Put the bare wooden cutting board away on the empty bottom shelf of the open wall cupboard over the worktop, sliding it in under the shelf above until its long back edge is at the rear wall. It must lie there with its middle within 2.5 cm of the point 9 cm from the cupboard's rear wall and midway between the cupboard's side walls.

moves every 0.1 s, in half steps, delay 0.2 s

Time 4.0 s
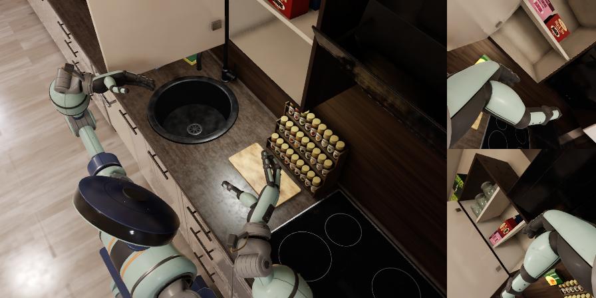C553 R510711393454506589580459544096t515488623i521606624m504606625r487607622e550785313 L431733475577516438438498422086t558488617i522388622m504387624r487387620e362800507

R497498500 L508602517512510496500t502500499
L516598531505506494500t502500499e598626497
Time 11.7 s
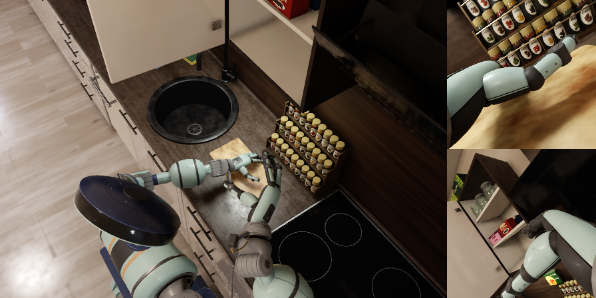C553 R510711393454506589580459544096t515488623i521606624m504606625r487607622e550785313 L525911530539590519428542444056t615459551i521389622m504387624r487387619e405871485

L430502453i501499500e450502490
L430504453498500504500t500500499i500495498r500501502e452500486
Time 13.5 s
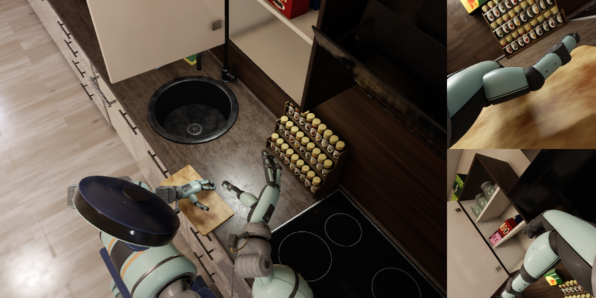C553 R510711393454506589580459544096t515488623i521606624m504606625r487607622e550785313 L473910495536592515426538444057t616460550i522390623m504385623r486388620e353863465

Lt500500501i499495498r499501500
Li498495497
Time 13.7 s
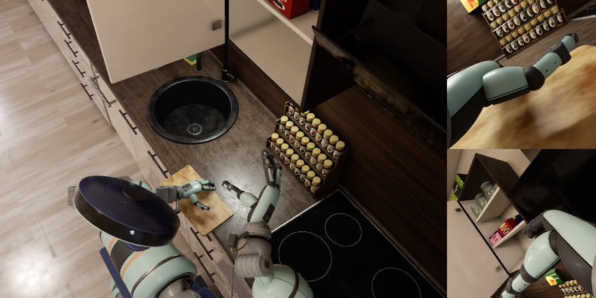C553 R510711393454506589580459544096t515488623i521606624m504606625r487607622e550785313 L473911495536592515426538444055t615459550i523391623m504386624r488387620e353863465

hold
Li500499500
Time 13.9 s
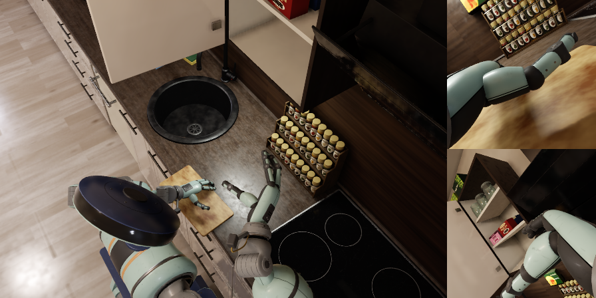C553 R510711393454506589580459544096t515488623i521606624m504606625r487607622e550785313 L473911495536592515426537444056t615459550i522389622m504386624r487387620e353863465

L498498501i501499500
Li501500500
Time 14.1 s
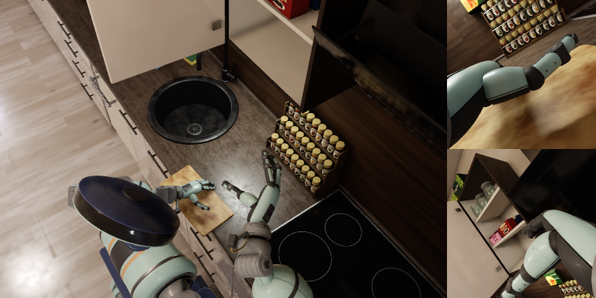C553 R510711393454506589580459544096t515488623i521606624m504606625r487607622e550785313 L473911495535592515426537444056t615459551i521389622m504387624r487388620e353863465

hold
L499498498
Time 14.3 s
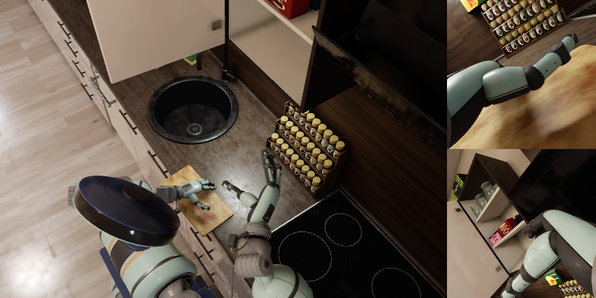C553 R510711393454506589580459544096t515488623i521606624m504606625r487607622e550785313 L473911495535592515426537444056t615459551i521388622m504387624r487388620e354863466

hold
hold
L497486500504504495500t494514522i500507502m500510501r501508502
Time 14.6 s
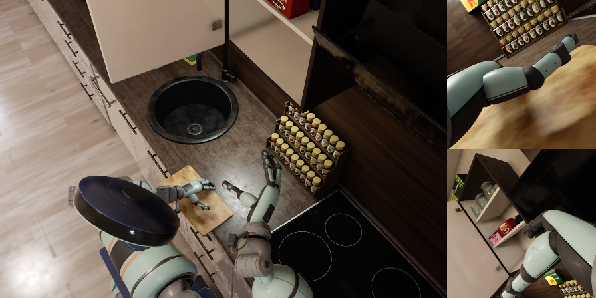C553 R510711393454506589580459544096t515488623i521606624m504606625r487607622e550785313 L473911495535592515426537444055t615459551i521390623m504387624r487388620e354863466

L498474501507510490500t475527547i500510503m500513501r501512502
L501464504509514486500t448532561i500511502m500514501r501513501
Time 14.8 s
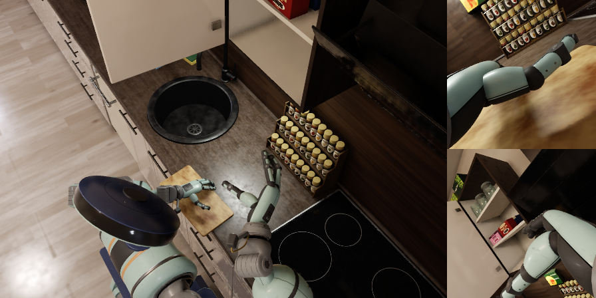C553 R510711393454506589580459544096t515488623i521606624m504606625r487607622e550785313 L473910495536592515426538444055t615459552i521390623m504387624r487388620e353863466

L502454506510516480500t420520551i500508500m500512500r500512500
L500450503512518476500t423505528i500504499m500511500r500511500
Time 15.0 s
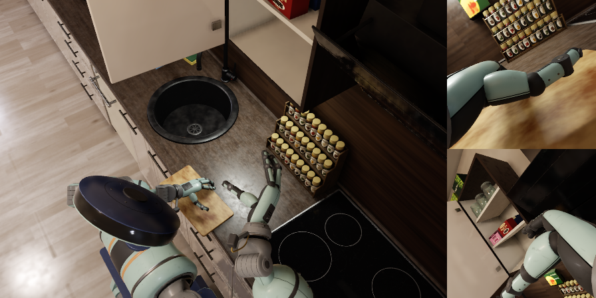C553 R510711393454506589580459544096t515488623i521606624m504606625r487607622e550785313 L474908496539591516426541448060t609472574i521399626m504395625r487395622e352862466

L490456500514518475500t442501513i500503498m500511500r500511500
L475466494512514473500i500504499m500511500r500511500
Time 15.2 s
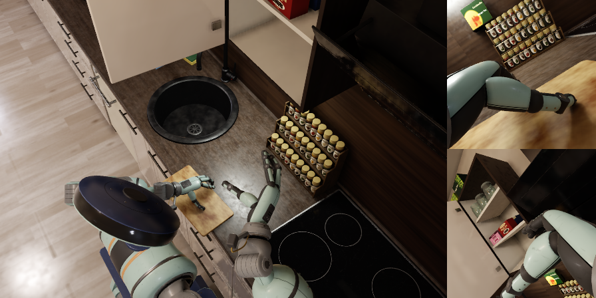C553 R510711393454506589580459544096t515488623i521606624m504606625r487607622e550785313 L475902496547587516426549454070t573490612i521405627m504403625r488403622e350860466

L460468483513512470500t492500499i500507499m500511500r500511500
L437478470513510468500t498497499i500509500m500505500r500505500
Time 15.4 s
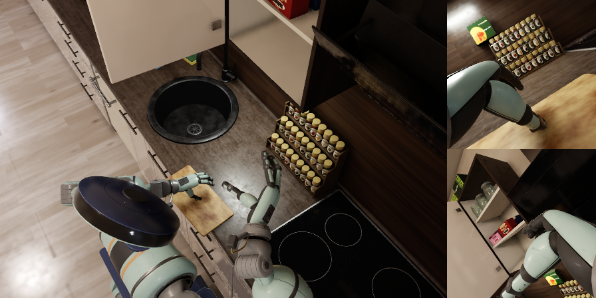C553 R510711393454506589580459544096t515488623i521606624m504606625r487607622e550785313 L474895496558579516429560463065t519490625i521408626m504411625r488412622e345858461

L420490460513506468500t500499500i500510500m500505500r500504500
L412498453516502468500t500497500i500505500
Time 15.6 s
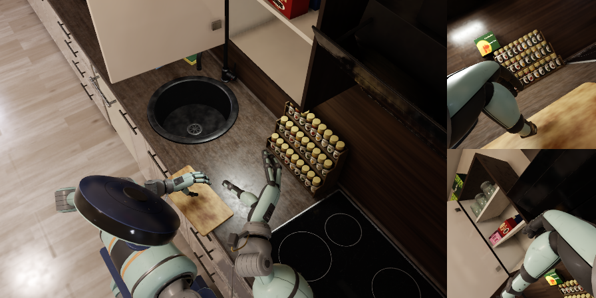C553 R510711394454506589580459544096t515488623i521606624m504606625r487607622e550785313 L469892494567572517434569469059t515490625i521413625m504418625r488418622e341859448

L414504452516500468500t500501500i500500499m500501500
L420510457514498469500t500492499i500503499m500502499
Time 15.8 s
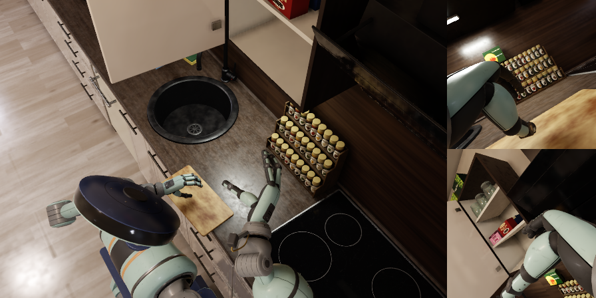C553 R510711393454506589580459544096t515488623i521606624m504606625r487607622e550785313 L460891490576562519443578474054t515488625i521419626m504420625r488420622e340859430

L430514463514494469500t500499500i500502500m500501500
L443526470517492470500t500498500e553534438
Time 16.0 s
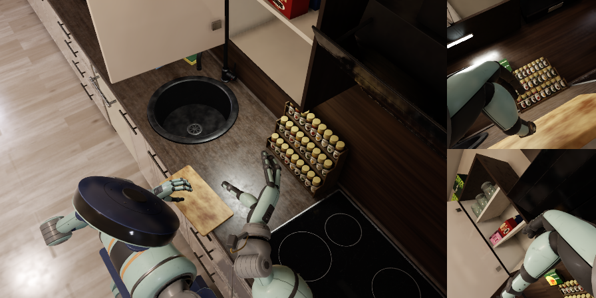C553 R510711393454506589580459544096t515488623i521606624m504606625r487607622e550785313 L453891486581554522450584478052t515487625i521420625m504421625r488420622e341859423

L454538479517490470500
L467548490516490471500e559552498
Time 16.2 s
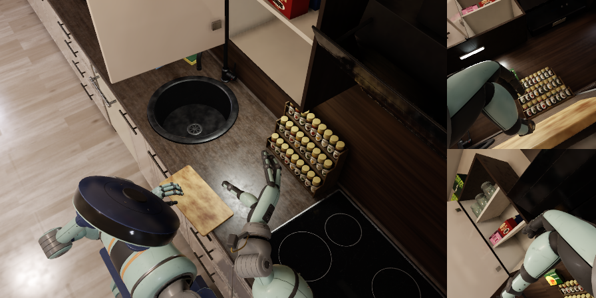C553 R510711393454506589580459544096t515488623i521606624m504606625r487607622e550785313 L444893481587541528463591483047t515484624i521422625m504422625r488421622e346861408

L478552497516490471500e550552527
L488548501514490472500e547552540
